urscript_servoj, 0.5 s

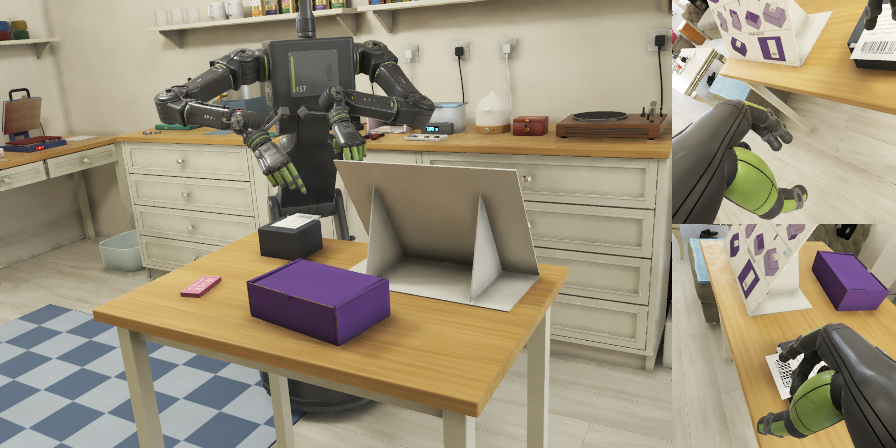R joints 63 52 -77 96 61 -39 55, 560 -144 943, 0 43 -90, 100 5 2, 44, tips 15 9 127, 21 89 128, 5 47 104, -10 40 66, -22 39 60. L joints 59 13 -73 104 23 -103 81, 474 19 947, 1 -1 -100, -99 -14 -1, 47, tips 15 -16 124, 23 -78 125, 6 -78 126, -9 -40 66, -21 -39 60. Torso joints 473. Base. Camera 2192 -426 1335, -93 22 -29, 25 97 -8
servoj([1.1014, 0.9118, -1.3360, 1.6813, 1.0731, -0.6826, 0.9588]) # right
rq_move(139) # right
set_thumb([0.015, 0.009, 0.127]) # right
set_index([0.021, 0.089, 0.128]) # right
set_middle([0.005, 0.047, 0.104]) # right
set_ring([-0.010, 0.040, 0.066]) # right
set_little([-0.022, 0.039, 0.060]) # right
servoj([1.0276, 0.2291, -1.2812, 1.8191, 0.3995, -1.7958, 1.4152]) # left
rq_move(131) # left
set_thumb([0.015, -0.016, 0.124]) # left
set_index([0.023, -0.078, 0.125]) # left
set_middle([0.006, -0.078, 0.126]) # left
set_ring([-0.009, -0.040, 0.066]) # left
set_little([-0.021, -0.039, 0.060]) # left
set_torso([0.473])
set_base([0.000, 0.000, 0.0000])

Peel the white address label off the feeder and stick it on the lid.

servoj([1.1009, 0.9119, -1.3357, 1.6805, 1.0732, -0.6816, 0.9593]) # right
rq_move(66) # right
set_thumb([0.015, -0.012, 0.123]) # right
set_index([0.016, 0.106, 0.124]) # right
set_middle([0.006, 0.044, 0.075]) # right
set_little([-0.021, 0.039, 0.060]) # right
rq_move(130) # left
set_thumb([0.014, -0.017, 0.124]) # left
set_middle([0.006, -0.078, 0.125]) # left
set_ring([-0.010, -0.040, 0.066]) # left
